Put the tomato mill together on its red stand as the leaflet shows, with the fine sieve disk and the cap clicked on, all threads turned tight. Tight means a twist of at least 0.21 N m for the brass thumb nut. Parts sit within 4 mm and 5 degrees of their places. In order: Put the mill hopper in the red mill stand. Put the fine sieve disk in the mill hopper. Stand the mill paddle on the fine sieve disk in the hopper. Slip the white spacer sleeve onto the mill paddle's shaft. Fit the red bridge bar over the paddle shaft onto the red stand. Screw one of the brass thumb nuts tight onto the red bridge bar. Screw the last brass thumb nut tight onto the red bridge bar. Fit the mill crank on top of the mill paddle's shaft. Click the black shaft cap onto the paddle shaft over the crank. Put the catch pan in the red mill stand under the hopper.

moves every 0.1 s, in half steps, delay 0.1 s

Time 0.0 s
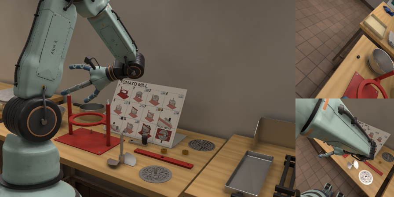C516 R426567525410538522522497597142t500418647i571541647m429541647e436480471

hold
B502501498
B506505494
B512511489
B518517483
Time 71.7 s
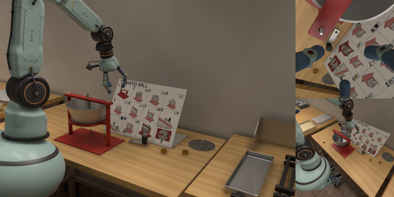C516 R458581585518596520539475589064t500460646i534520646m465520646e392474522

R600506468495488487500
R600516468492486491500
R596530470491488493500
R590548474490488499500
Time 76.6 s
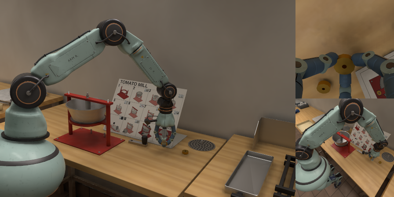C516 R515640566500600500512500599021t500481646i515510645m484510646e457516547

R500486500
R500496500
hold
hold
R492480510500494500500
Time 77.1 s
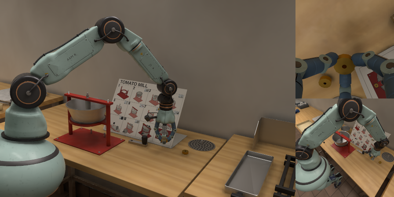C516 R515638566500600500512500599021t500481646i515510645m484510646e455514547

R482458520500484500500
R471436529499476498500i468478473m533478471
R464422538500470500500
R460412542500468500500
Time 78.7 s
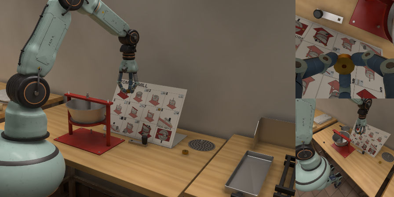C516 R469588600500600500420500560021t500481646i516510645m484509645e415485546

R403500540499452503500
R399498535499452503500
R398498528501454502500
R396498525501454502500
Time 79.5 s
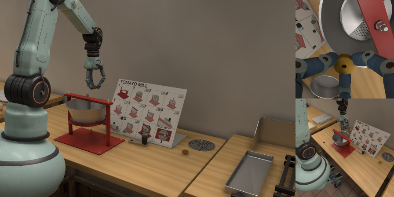C516 R425587612501600500400501493021t500481646i516510645m484509645e400479542

R396494497498456501500
R399494495499456503500
R408496494499460503500i469477474m532477473
R437506496501472502500
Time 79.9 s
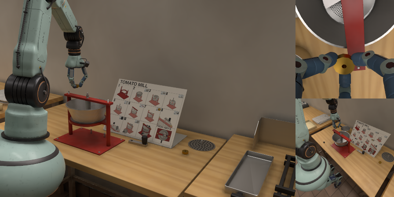C516 R403586611501600500408501460021t500481646i516510645m484509645e395477537

R467516499501486502500
R488512500
R498504501
hold
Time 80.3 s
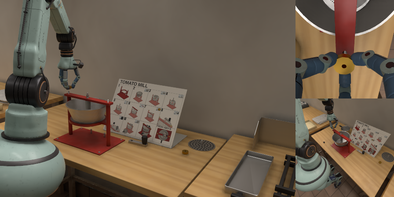C516 R396588611500600500413500451021t500481646i516509645m484509645e394477537

hold
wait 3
R499504498498500501500
R497510499
R498512501498500501500
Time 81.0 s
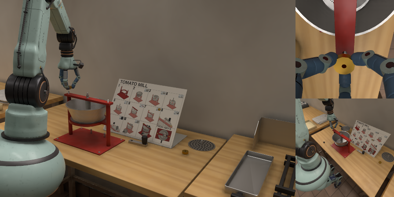C516 R396588611500600500412500452021t500481646i516509645m484509645e394477538

R500512500
R500512500
R499512498
R500512500
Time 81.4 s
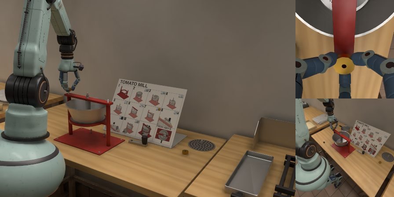C516 R396591611499600499412499452021t500481646i516509645m484509645e394478540

R500512500
hold
hold
Rt500531480m531476473
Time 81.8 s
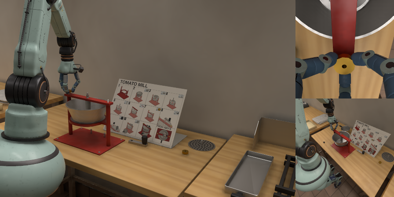C516 R396593611499600499412499452021t500481646i516509645m484509645e394478541

hold
R500502500500504500500
R500502500500526500500
R500502500500552500500
R500502500498582501500
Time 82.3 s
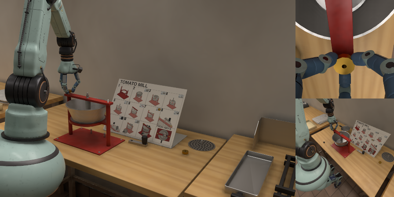C516 R396593611500600499407499464021t500481646i516509645m484509645e394478541

R499502498498604501500
R499502498500616500500
R497502499500616500500
R497502499498616501500i470478475
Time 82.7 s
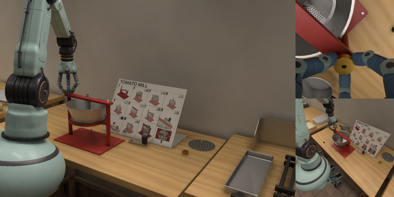C516 R396593611500600500408500538021t500481646i516509645m484509646e394478541

R497502499498616501500
R497502499500616500500
R497502499500616500500
R497502499498616501500
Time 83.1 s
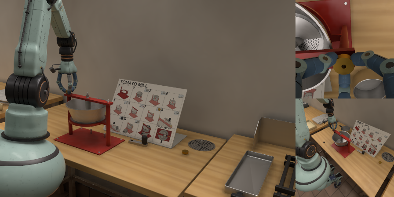C516 R396593611500600499468501595021t500481646i515509645m484509646e394478541

R497502499498612501500
R496502500500594500500
R496502500500572500500
R495502499500540500500
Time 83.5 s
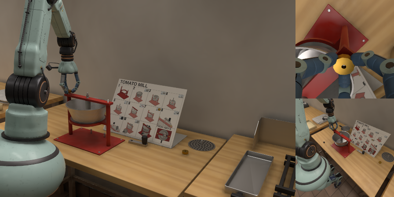C516 R396593611500600499541501591021t500481646i515509645m484509646e394478541

hold
R496502500501502502500
hold
hold
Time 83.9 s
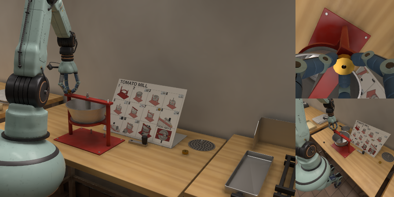C516 R396593611499600499551501586021t500481646i515509645m484509646e394478541

R496502500500500500500t500524487i476483484m526482482
R497502502t500509496i492493495m509493495
R501500506t500499500i501500500m499500500
R506498510t500497500i503501500m498501500
R510498513t500496500i504503500m496503500
R509498515t500491499i510506500m490507500
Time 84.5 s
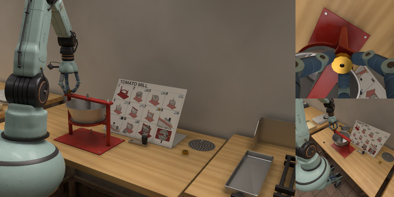C516 R397593612499600499551502586028t500475647i517510646m482509646e394479542

R500498523t500492499i509505501
R488500531t500495499i507504501
R492500537t500499499
R505500539
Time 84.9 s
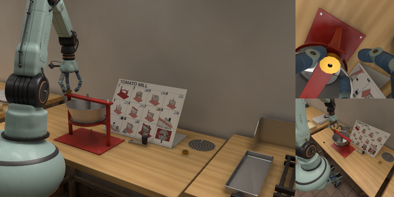C516 R396593617499600499551502586050t500463647i526515646m473516646e394480545

R523500531t500503499
R536500521t500506499i501500500
R545500501t500508499
R550500479t500510498
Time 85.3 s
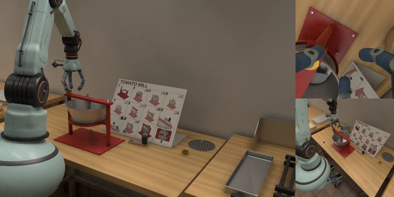C516 R399593624499600499553501585051t500463646i527516646m472516646e395482550

R536500460t500503500
R511500456
R487500463t500499501
R474500472t500497501
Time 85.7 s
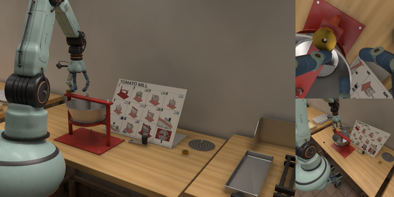C516 R405593616499600499552501586046t500471645i527516647m472516646e397480546

R467500485
R461500500t500495502
R462502518
R473502533
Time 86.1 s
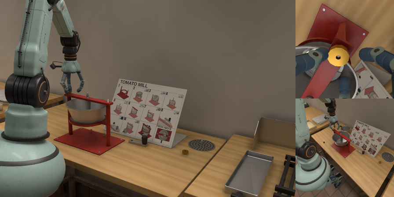C516 R398593613499600499551501586050t500466647i528516647m472516646e395479543

R490500538
R506500538t500503499
R524500532t500505499
R537500522t500507498
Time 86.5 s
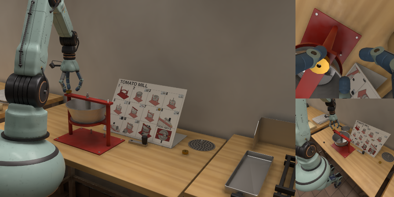C516 R396593621499600499552502586051t500463648i528516647m472516646e394481548

R545500501t500508498
R548500478
R530500464
R507500461t500498500
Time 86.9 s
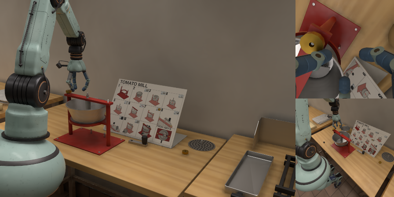C516 R405593620499600499552502586046t500471646i528516647m472516646e396482549

R488502465t500497501
R476500472t500496501
R466500486t500494502
R461500500
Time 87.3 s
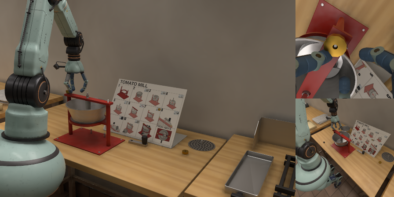C516 R403593613499600499551501586046t500470646i528516647m472516646e396479543

R462502518t500498501
R472502531
R492500537
R506500538t500503499
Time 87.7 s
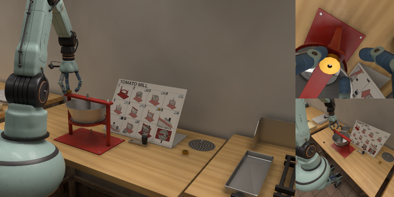C516 R396593617499600499551501586051t500463648i528516647m472516646e394480545

R524500532t500505498
R537500522t500507498
R545500501t500508498
R548500478t500507498
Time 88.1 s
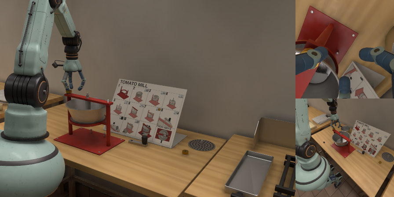C516 R400593623499600499552501585048t500468646i528516647m472516646e395482550

R530500464t500502500
R509500460t500499500
R490502464t500497501
R476500472
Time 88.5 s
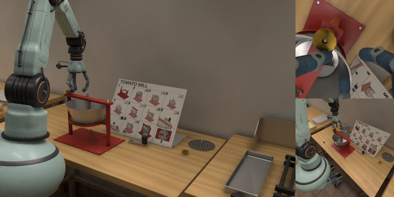C516 R405593616499600499552501586046t500472645i528516647m472516646e397480546

R466500486t500495502
R462500499t500495502
R473502505
R489502504
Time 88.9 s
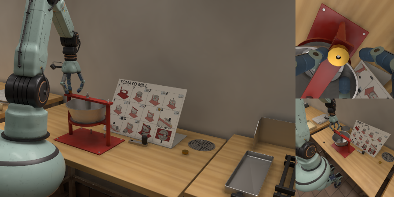C516 R399593613499600499551501586050t500466647i528516647m472516646e395479543

hold
Rt500502499
R499500503
R490500515t500503499
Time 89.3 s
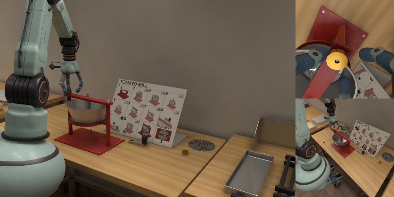C516 R398593613499600499551501586050t500466647i528516647m472516646e395479543

R484498528
R491500536t500504499
R505500539
R524500532t500506498
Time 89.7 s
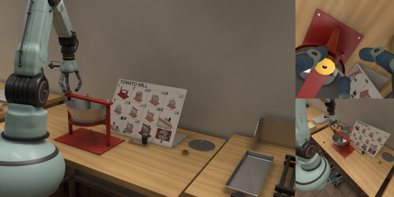C516 R396593619499600499551502586051t500464647i528516647m472516646e394480547

R538500521t500507498
R545500501t500507498
R544500481
R527500467t500500501
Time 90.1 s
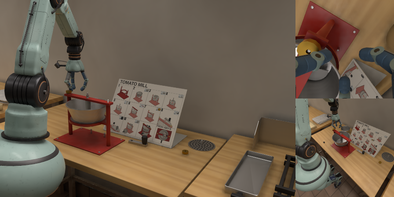C516 R403593622499600499552502586046t500471645i528516647m472516646e396482550

R508500463t500497501
R490500464
R475500470t500495501
R463500485t500494502
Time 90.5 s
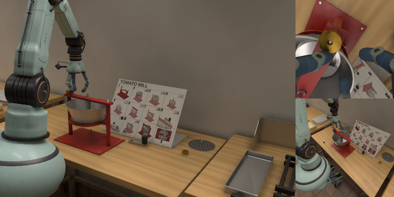C516 R404593614499600499551501586045t500472645i528516647m472516646e396480545

R461500500t500494502
R464502517t500497501
R474502530
R490500538t500502499
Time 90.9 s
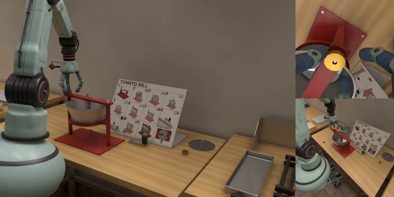C516 R397593615499600499551501586050t500464648i528516647m472516646e395479544

R505500539t500503499
R523500531t500506499
R537500522t500507498
R545500501t500508498
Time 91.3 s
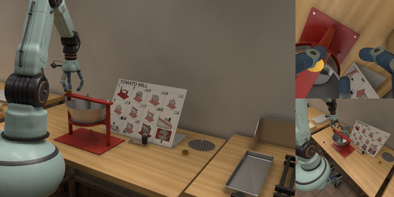C516 R398593622499600499552502585052t500462648i528516647m472516646e395482550

R548500478t500507498
R530500464t500502500
R509500460t500499501
R490502464t500497501
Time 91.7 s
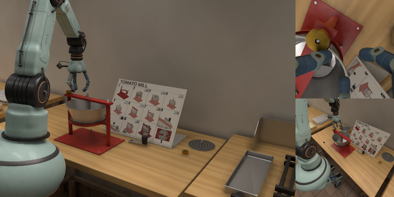C516 R405593618499600499552501586045t500472645i528516647m472516646e397481548

R476502472t500496501
R466500486t500495501
R461500500t500494501
R462500518t500497501
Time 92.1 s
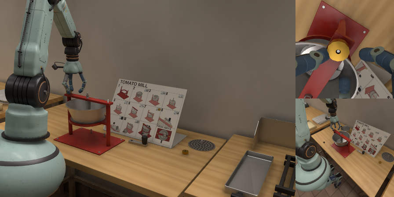C516 R400593613499600499551501586049t500467647i528516647m472516646e395479543

R472500531
R492502537t500502500
R506500538
R524500532t500505499
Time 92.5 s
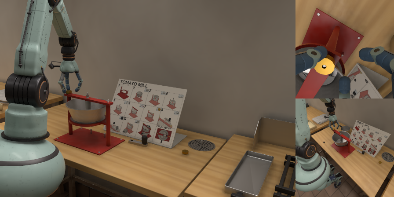C516 R396593619499600499551502586052t500463648i528516647m472516646e394481547

R537500522t500507499
R551500504t500508498
R559500486t500507498
R540500465
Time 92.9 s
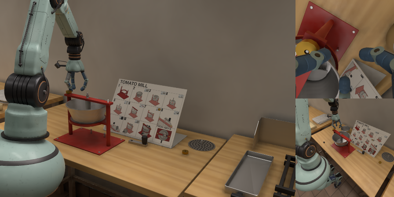C516 R404593622499600499552502585047t500470646i528516647m472516646e396482551

R511500452t500499500
R485500451t500497501
R467500461
R455500480
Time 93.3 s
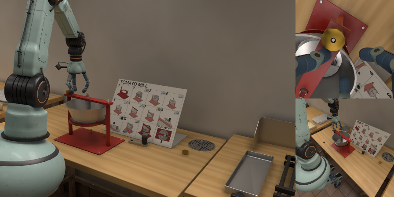C516 R405593613499600499551501586047t500469646i528516647m472516646e396480544

R453500495
R467500499
R483500491500494500500
R495500491500458500500
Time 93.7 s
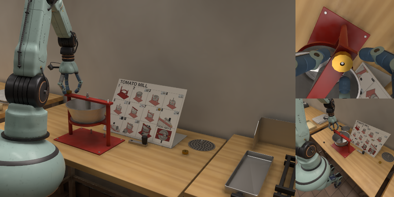C516 R396593611500600499551501586048t500468647i528516647m472516646e394479542

R499500498500420500500
R501500502501404502500
R500500500501408502500
R500500500500442500500
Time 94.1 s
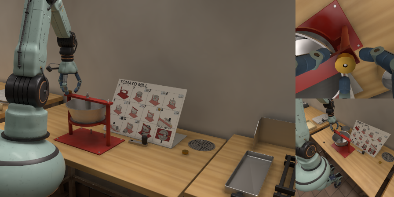C516 R396593611499600499497501600048t500468647i528516647m472516646e394478541

hold
hold
R500500500500500500500
hold
hold
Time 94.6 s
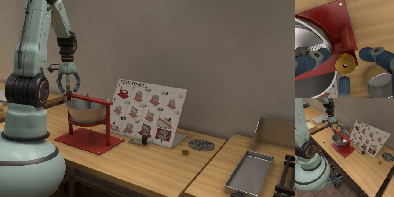C516 R396593611499600499479501598048t500468647i528516647m472516646e394478541

R500500500500458500500
R500500500500416500500
R500500500500402500500
R500500500500400500500
